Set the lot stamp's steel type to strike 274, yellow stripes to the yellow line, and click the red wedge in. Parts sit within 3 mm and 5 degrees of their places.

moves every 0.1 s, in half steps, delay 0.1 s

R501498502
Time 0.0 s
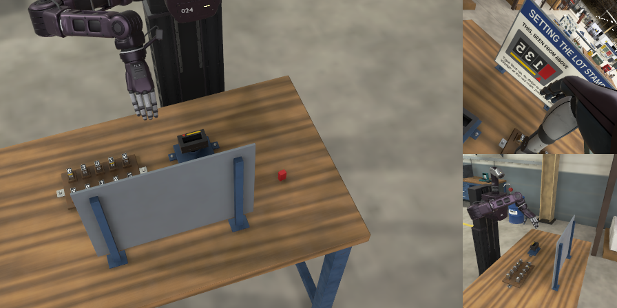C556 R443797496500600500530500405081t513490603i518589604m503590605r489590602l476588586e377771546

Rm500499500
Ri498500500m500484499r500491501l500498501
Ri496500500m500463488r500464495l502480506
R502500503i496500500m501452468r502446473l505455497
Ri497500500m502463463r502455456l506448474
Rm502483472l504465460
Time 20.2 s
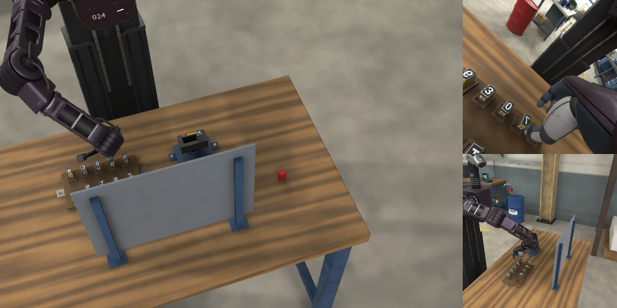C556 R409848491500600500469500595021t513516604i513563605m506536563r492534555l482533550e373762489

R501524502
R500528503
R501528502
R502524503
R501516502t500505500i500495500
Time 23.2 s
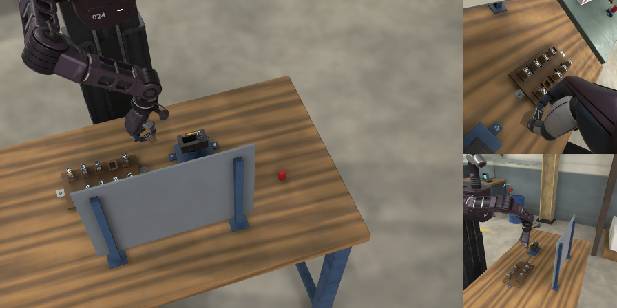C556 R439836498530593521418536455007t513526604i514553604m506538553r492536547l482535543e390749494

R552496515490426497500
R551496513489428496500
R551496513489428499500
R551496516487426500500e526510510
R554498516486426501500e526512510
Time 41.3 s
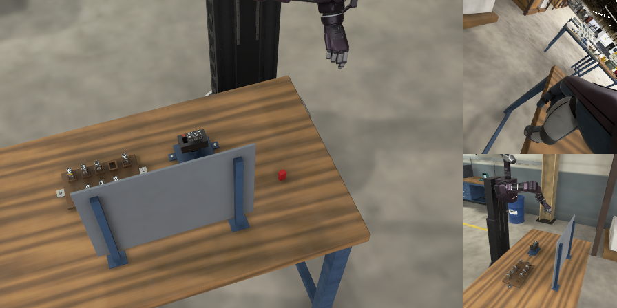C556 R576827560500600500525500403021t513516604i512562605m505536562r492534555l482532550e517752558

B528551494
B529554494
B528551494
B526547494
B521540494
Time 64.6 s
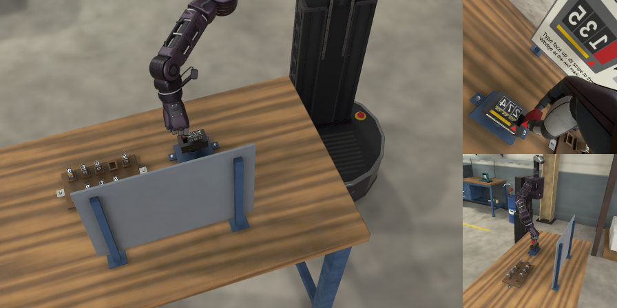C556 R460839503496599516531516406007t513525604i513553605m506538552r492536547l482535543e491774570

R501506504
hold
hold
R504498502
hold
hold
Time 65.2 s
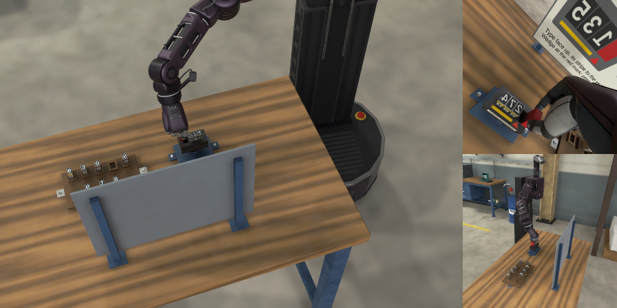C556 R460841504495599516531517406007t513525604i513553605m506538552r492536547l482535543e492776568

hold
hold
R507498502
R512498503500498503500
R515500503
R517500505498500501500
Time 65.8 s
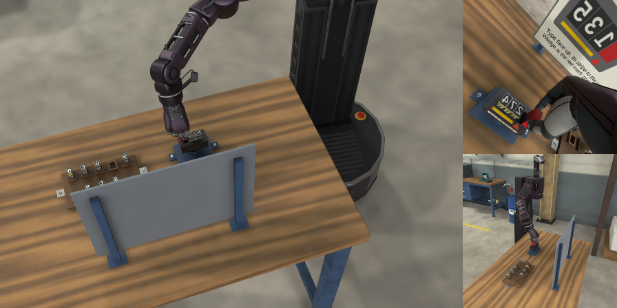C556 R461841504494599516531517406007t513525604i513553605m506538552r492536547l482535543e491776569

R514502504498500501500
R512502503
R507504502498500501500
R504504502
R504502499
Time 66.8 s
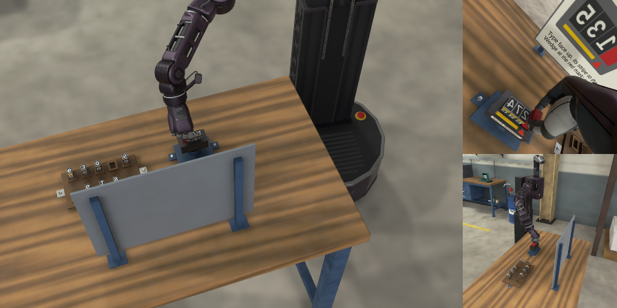C556 R463843504495599510531511406007t513525604i513553605m506538552r492536547l482535543e489775573

R500508510482500494500
R502508509486500496500
R502508506492500496500
R502508503
R504508502
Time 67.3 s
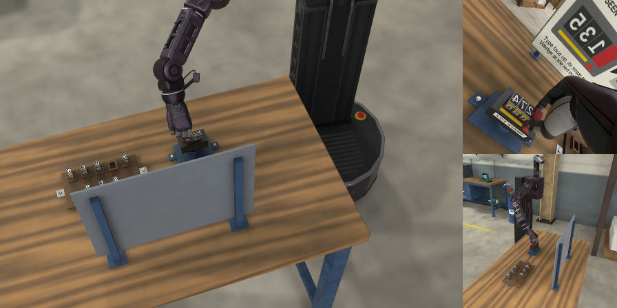C556 R462846505499600499531499405007t513526604i513553605m506538552r492536547l482535543e486776578

R504508502
R503506500
R504504502
R504506502
R503508500
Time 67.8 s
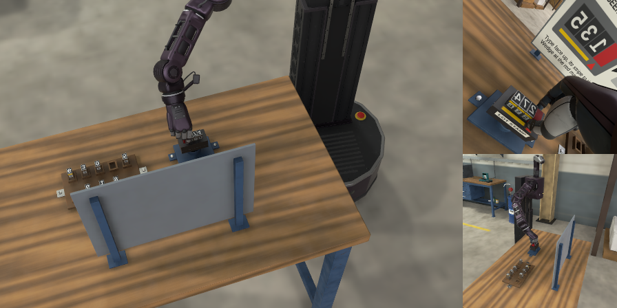C556 R463847505499600498531499405007t512526604i513553605m506538552r492536547l482535543e487777577

R503508500t502513496
hold
hold
R506502501
R506500501
R504498502
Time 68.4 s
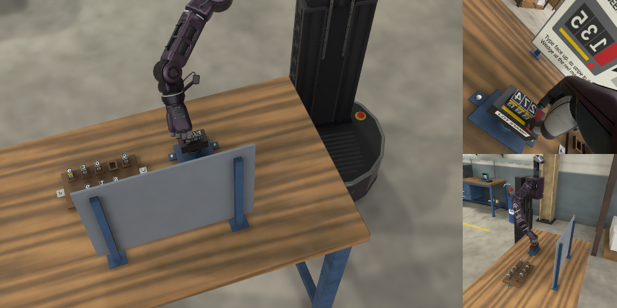C556 R462848505499600498531499405007t512526604i513553605m506538552r492536547l482535543e487778577

R504496502
hold
hold
R504494502
hold
R504492502
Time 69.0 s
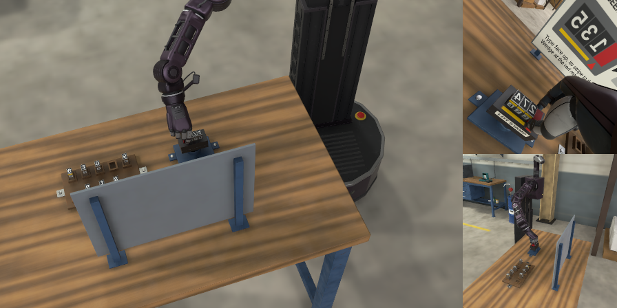C556 R462847505499600499531499405007t513526604i513553605m506538552r492536547l482535543e487777578

hold
R504492502
hold
hold
R504496502
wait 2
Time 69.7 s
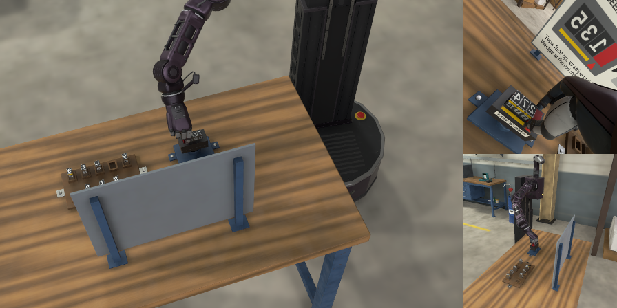C556 R462847505499600499531499405008t513525604i513553605m506538552r492536547l482535543e487777578

hold
Rt501508498i501492498
Rt500501500i500499500
Rt500498500i500502500
Rt500496500i500504500
Rt500493500i500508500m500500501r500499501l500500501
Rt500492500i500508500m500500502r500498503
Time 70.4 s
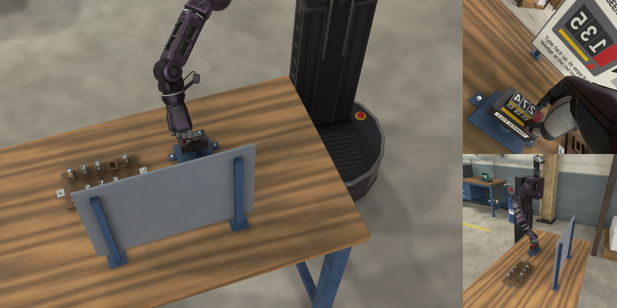C556 R463847505499600499531499405012t512522604i513556606m506538552r492536547l482535543e487777578

R502500503t500495500m500498506r500499505l500498504
Rm500499507r500499504l500499503
Rm500499506l501499505
Rm500500505r500501503
R503492500t500495500i500505500r500500503l501499503
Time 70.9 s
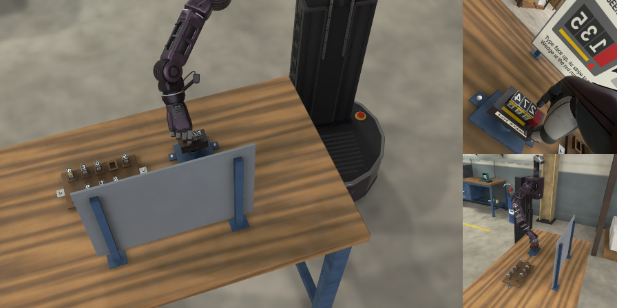C556 R463847505499600499531499405021t512516604i513563606m506536560r492534552l482533547e487777578

R503474500r500500503l500500501
R500454500l500500501
R494434502
R487422506
R478424507
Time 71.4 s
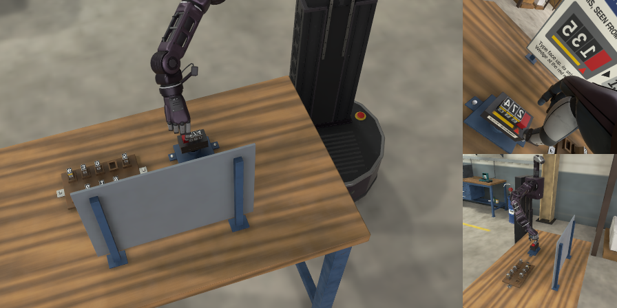C556 R461837505499600499531499405028t512512604i513568606m506536562r492534555l482533550e485773580

R473432508
R475448507
R484466505
R494482502
hold
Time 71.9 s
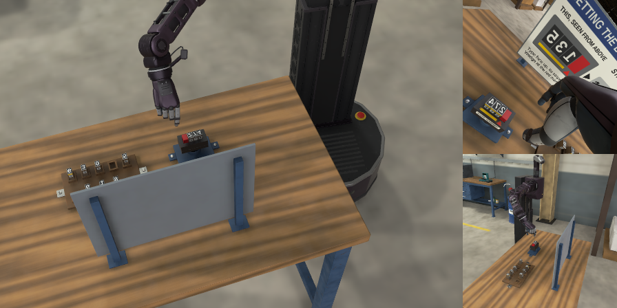C556 R455824507499600499531499405028t512511604i513568606m506536562r492534555l482533550e484769582

hold
hold
hold
hold
hold
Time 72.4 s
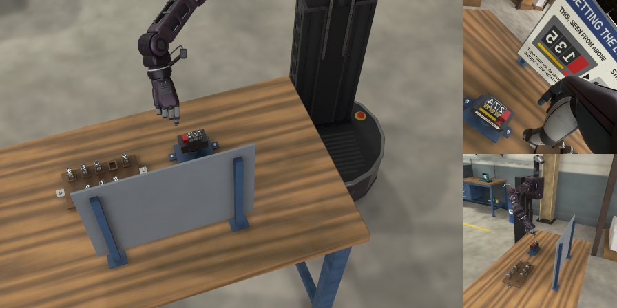C556 R455824507499600499531499405028t512511604i513568606m506536562r492534555l482533550e484769582

hold
hold
hold
hold
hold
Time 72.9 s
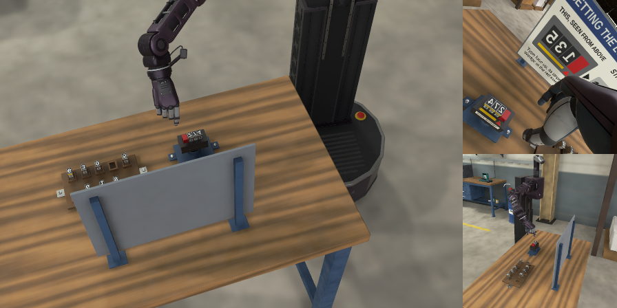C556 R455824506499600499531499405028t512511604i513568606m506536562r492534555l482533550e484769582

done
